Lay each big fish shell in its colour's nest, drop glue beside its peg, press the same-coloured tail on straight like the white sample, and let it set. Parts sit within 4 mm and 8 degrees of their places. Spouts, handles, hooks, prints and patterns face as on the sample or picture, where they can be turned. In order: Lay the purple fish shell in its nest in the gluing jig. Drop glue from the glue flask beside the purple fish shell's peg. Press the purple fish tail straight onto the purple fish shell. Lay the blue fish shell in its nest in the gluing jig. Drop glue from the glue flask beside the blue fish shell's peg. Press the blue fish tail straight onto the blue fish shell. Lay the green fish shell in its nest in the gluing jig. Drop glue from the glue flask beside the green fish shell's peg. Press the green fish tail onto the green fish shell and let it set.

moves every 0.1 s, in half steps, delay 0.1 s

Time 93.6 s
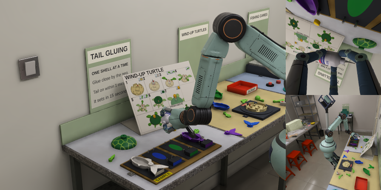C520 R527674648458541581411498455041t500470646i521513645m474517647e576565604

R556502511525494471500
R555502510525494471500
R555502510525494471500
R555500510523494473500
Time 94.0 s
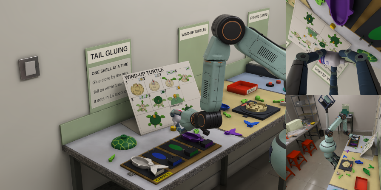C520 R539674650462534586416525453041t500471646i521513645m474517647e575567603

R555500510522494471500
R555500510523494470500
R553500511523494470500
R549500510521496473500
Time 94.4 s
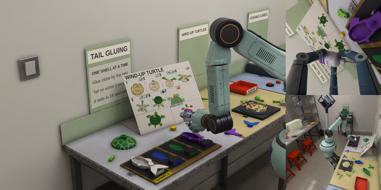C520 R551674653464528589427551455041t500471646i521513645m474517647e573570603

R546500508521496476500
R539500507517496480500
R530500505511498483500
R520498504508500488500
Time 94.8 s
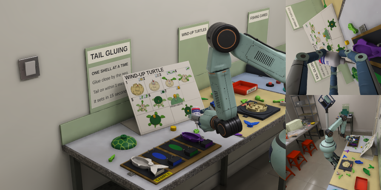C520 R560674654465522591438567460041t500471646i521513645m474517647e571573602

R512500502505500494500
hold
R502500501501500498500
hold
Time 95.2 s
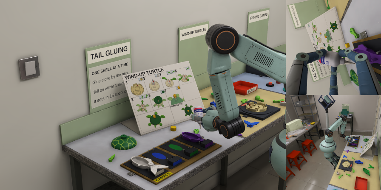C520 R561673655466521592440570462041t500471646i521513645m474517647e570574602

R500500500i498501499m509491496
hold
hold
hold
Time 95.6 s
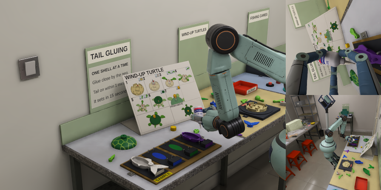C520 R561673655466521592440570462041t500471646i521513645m474517646e570574602

R498500499503498497500
R497502497504498493500
R494504498505498485500
R490506497507496480500
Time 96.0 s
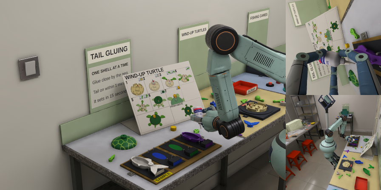C520 R561674654466521592445575463041t500471646i521513645m474517646e570575602

R488508495509494477500
R488510495509494474500
R491510495509496474500
R491510495509496477500
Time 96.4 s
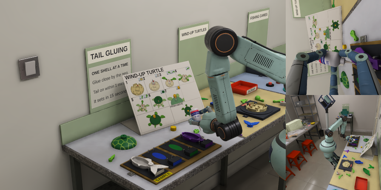C520 R558676653467521592462586466041t500471646i521513645m474517646e569577601

R493510496507494480500
R493510496506496481500
R494512498507496482500
R494514498507496485500
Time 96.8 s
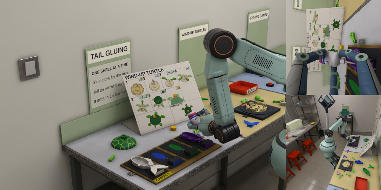C520 R557678653467521592476593470041t500471646i521513645m474517646e568579600

R494518498503498490500
R496522499502498494500
R496524499
R498522499501500498500
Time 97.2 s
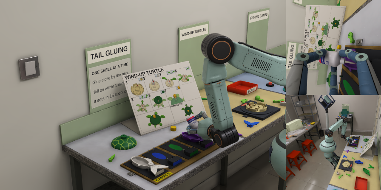C520 R556683652466520592482594472041t500471646i521513645m474517646e565584599

R500514500
R500508500
hold
R500498500i498500500
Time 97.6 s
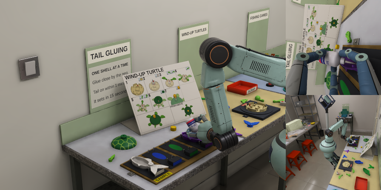C520 R556685652467520592482595473041t500471646i521513645m474517646e564586599

R500488500
R502478501
R504472501497502503500
R506470502495502509500
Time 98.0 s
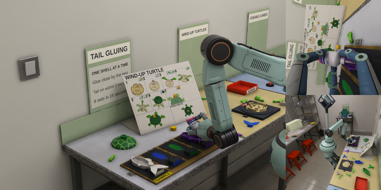C520 R556681652467521592481594472041t500471646i521513646m474517646e566582600

R509472502493504518500
R510476503491506526500
R513480503490506531500
R513482506490508533500
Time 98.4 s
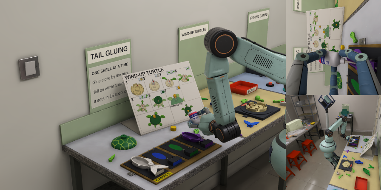C520 R558676653466521592464587467041t500471646i521513646m474517646e569576600

R513484506490508531500
R512486505489506528500
R512490502492506522500
R509494502494506519500
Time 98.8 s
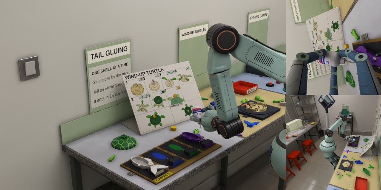C520 R561673654467521592445575463041t500471646i521513646m474517646e571574601

R504496501497502513500
R503496503498500506500
R502498501
R500500500499502502500
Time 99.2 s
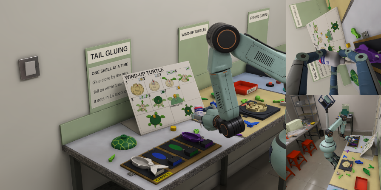C520 R562672654467521592440571462041t500471646i521513646m474517646e571573601

hold
hold
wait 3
R496500499497500503500
R488500498495500506500
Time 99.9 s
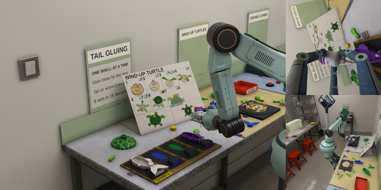C520 R562672654467521592439570462041t500471646i521513646m474517646e571573601

R479500497491502513500
R467502496486504520500
R457502495481506523500
R451502493477506527500
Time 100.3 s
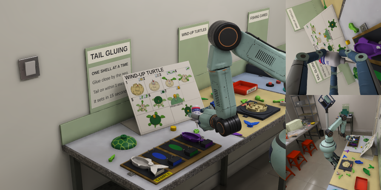C520 R556673653467525591431559458041t500471646i521513646m474517646e573570602

R450502491475506529500
R450502491477504527500
R448500493477504527500
R450500494477506527500
